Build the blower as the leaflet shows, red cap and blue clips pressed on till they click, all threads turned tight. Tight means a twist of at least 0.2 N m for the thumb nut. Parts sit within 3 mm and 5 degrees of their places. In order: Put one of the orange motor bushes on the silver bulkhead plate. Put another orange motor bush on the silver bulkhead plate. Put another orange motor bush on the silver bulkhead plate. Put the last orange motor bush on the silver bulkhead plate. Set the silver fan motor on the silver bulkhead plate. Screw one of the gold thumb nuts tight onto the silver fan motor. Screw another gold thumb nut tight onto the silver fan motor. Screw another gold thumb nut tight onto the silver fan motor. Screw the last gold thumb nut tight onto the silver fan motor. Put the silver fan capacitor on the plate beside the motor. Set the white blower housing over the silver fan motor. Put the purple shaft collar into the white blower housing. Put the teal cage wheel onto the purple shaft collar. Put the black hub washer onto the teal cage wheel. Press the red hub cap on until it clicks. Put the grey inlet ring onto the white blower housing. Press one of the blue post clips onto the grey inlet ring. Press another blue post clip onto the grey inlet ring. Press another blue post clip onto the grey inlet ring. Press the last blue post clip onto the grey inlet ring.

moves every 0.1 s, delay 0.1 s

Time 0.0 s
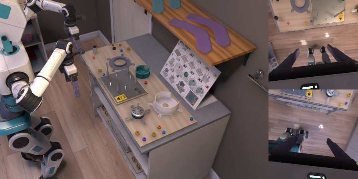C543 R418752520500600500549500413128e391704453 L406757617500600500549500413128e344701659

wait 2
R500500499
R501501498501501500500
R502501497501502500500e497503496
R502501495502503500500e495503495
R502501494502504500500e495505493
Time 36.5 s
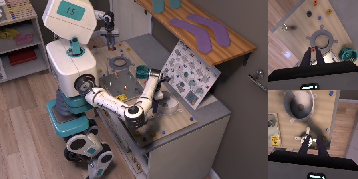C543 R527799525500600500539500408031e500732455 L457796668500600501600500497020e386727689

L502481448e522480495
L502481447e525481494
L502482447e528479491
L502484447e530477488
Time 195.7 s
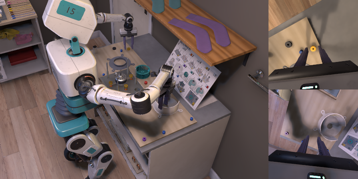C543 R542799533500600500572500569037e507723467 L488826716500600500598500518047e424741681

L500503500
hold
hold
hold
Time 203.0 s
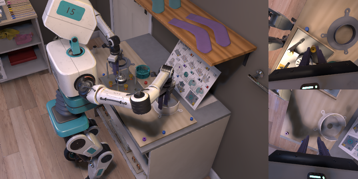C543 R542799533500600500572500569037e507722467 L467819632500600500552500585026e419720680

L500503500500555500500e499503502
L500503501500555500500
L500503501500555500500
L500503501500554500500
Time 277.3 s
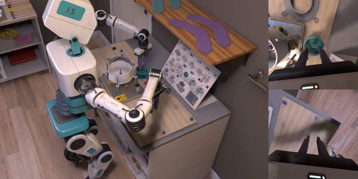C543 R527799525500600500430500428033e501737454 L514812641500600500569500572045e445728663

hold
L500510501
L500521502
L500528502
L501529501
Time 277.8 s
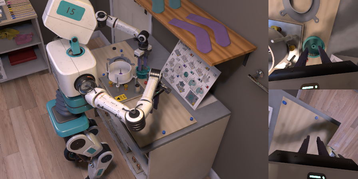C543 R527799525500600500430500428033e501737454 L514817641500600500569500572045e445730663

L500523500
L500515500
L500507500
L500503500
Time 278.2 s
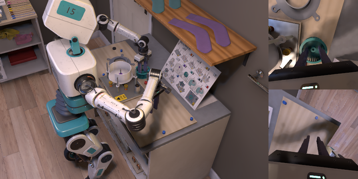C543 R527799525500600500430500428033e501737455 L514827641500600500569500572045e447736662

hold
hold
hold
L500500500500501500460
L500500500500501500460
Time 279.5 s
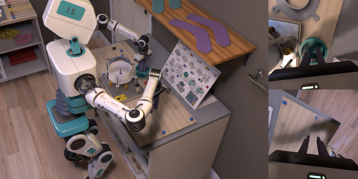C543 R527799525500600500430500428033e501737455 L514822641500600500570500572022e446733663

L496457498e493474501
L494453496
L493451495
R500500500 L493450495
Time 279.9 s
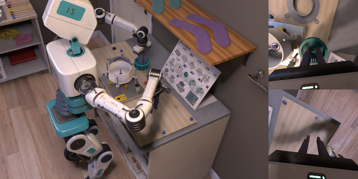C543 R527799525500600500430500428033e501737455 L512802640501600500570500572022e442722664

L490453493
L485457490
L477468484
L467485478e482482507
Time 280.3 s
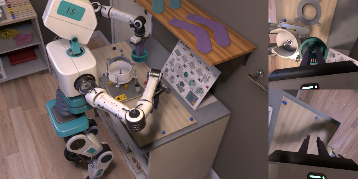C543 R527799525500600500430500428033e501737455 L506784635501600500570500572022e436712665

L461496473
L458500471
L458502471
L459504472
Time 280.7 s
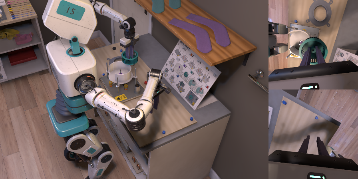C543 R527799525500600500430500428033e501736454 L488783623501600501570499572022e428707668

L466510477e492494502
L477519484
L487522491
L495518496
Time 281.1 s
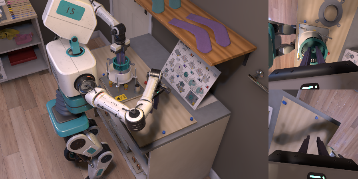C543 R527799525500600500430500428033e501736454 L477790615500600500570500572022e427706669

L499511499
L500505500
hold
hold
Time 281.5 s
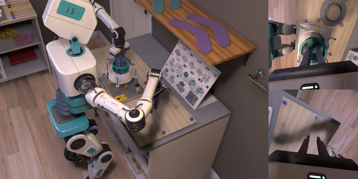C543 R527799525500600500430500428033e501736454 L477793615500600500570500572022e427708669

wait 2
L500501500
L500503500
L499505501
L499505501
L500505500
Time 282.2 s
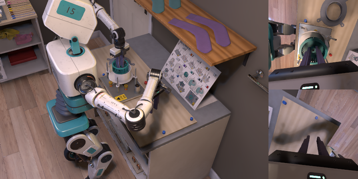C543 R527799525500600500430500428033e501736454 L476795615500600500570500572022e428708670

L501505500
L500505500
L500505500
L500506500
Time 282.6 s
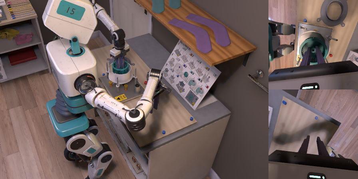C543 R527799525500600500430500428033e501736454 L476797615500600500570500572022e428709670

L500506500
L500506500
L500505500
L500505500
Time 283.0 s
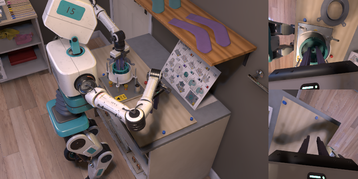C543 R527799525500600500430500428033e501736454 L476800615500600500570500572022e429711670

L500505500
L500505500
L500506500
L500506500
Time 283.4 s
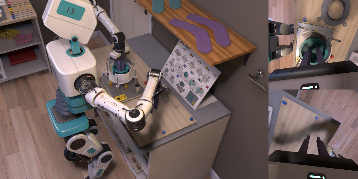C543 R527799525500600500430500428033e501736454 L476802615500600500570500572022e430711670

L500505499
L500505499
L500505500
hold
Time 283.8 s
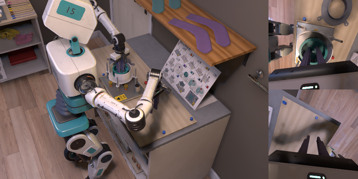C543 R527799525500600500430500428033e501736454 L476804615500600500570500572022e431713670

hold
hold
L500500500500500500529
hold
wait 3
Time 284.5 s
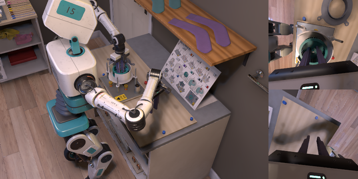C543 R527799525500600500430500428033e501736454 L476805615500600500570500572047e431713670

hold
hold
L500492500
L500482501
L500469502e489484499
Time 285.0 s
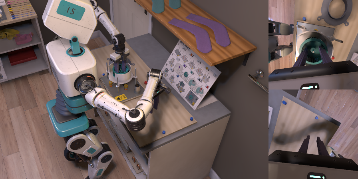C543 R527799525500600500430500428033e501736454 L476802615500600500570500572051e430712670

L499460505
L496464519
L494474536
L492486547
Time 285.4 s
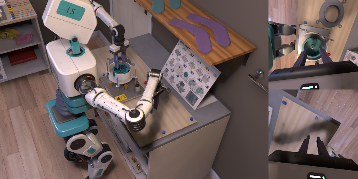C543 R527799525500600500430500428033e501736454 L475787621500600500570500572051e420707674

L491496550
L491504550e469512517
L492510550e471513515
L492514549e475515513
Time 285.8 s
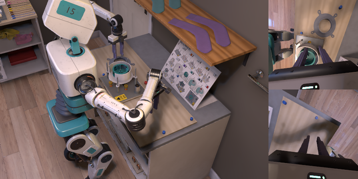C543 R527799525500600500430500428033e501737454 L472786643500600499570500572051e405713682

L492518549
L493519548
L493520547
L492520547
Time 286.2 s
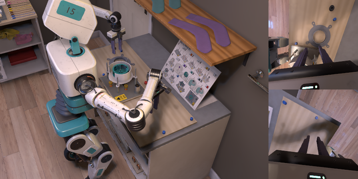C543 R527799525500600500430500428033e501737454 L468794664500600499570501572051e396721687

L492520547
L493520547e488509503
L493520548
L492519548
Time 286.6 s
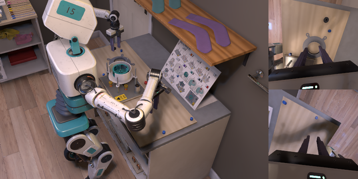C543 R527799525500600500430500428033e501737454 L465803685500600499570501572051e390726689

L492520547
L492520547
L492520547
L494519542
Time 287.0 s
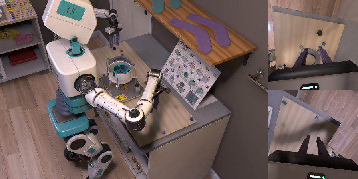C543 R527799525500600500430500428033e501737454 L461812706500600499570501572051e389731690

L495518534
L497516522
L499514512
L500509505
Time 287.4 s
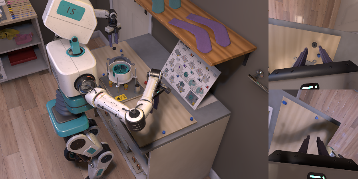C543 R527799525500600500430500428033e501737454 L459819719500600499570501572051e392735690

hold
L500501499
hold
hold
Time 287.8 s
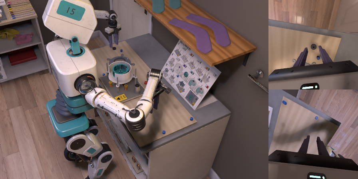C543 R527799525500600500430500428033e501736454 L459821719500600500570500572051e392735690

hold
L500509501
L501517502e505501499
Re499497499 L501517501e506503500
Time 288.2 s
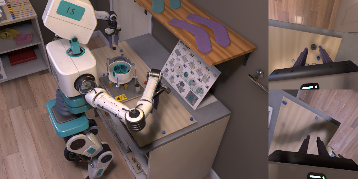C543 R527799525500600500430500428033e501737454 L459825720500600500570500572051e393736690

L501511501e503503500
L499507500
L500503500
hold
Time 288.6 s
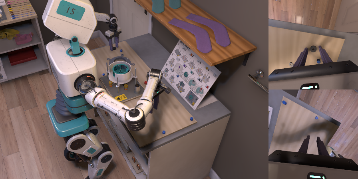C543 R527799525500600500430500428033e501736454 L459828720500600500570500572051e394737690

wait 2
L500500500500500500460
L500500500500500500460
L500500500500500500460
hold
L500500500500500500468
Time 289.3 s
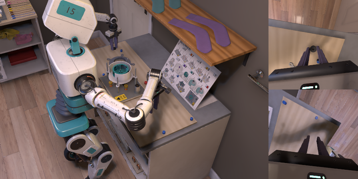C543 R527799525500600500430500428033e501736454 L459828720500600500570500572028e394737690

hold
L500495499
L501486497
L502478489
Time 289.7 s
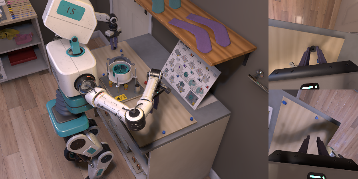C543 R527799525500600500430500428033e501736454 L459827719500600500570500572028e394736690

L504475475
L506474463
L507475455
L507477452
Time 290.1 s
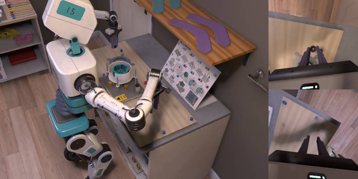C543 R527799525500600500430500428033e501736454 L462814704500600501570499572028e389731690

L507477451e500488498
L508477450e505486497
L508477450e508487497
L508477451e512486496
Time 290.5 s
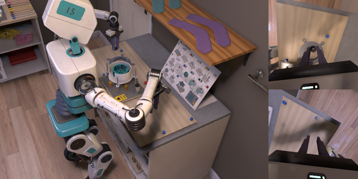C543 R527799525500600500430500428033e501736455 L464806686500600501570499572028e390727689

L508476451
L508477450
L508477450
L508478451
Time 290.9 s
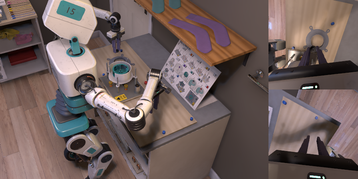C543 R527799525500600500430500428033e501736455 L469794661500600501570499572028e398719686

L509480450e524479488
L509485448
L509491447
L509497447
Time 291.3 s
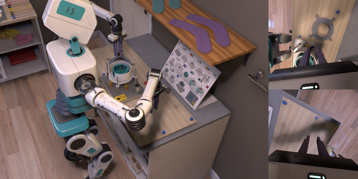C543 R527799525500600500430500428033e501736455 L472787639500600501570500572028e411711680

L509499446
L508504451e531488477
L506511462e526493481
L504514476
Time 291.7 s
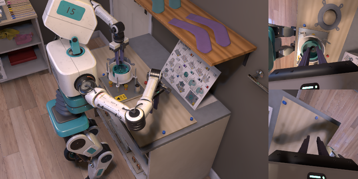C543 R527799525500600500430500428033e501736455 L476789618500600501570500572028e425706670

L502515489
L500511497
L500506500
hold
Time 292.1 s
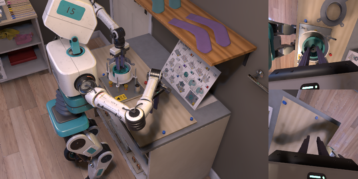C543 R527799525500600500430500428033e501736455 L476794615500600500570500572028e428708669

hold
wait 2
L500501500
L501503500
L501504500
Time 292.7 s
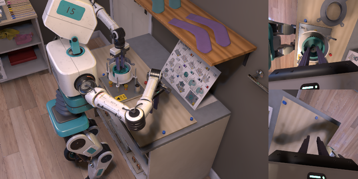C543 R527799525500600500430500428033e501736454 L477795615500600500570500572028e428708669

L500505500
L500506500
L500506500
L500505500
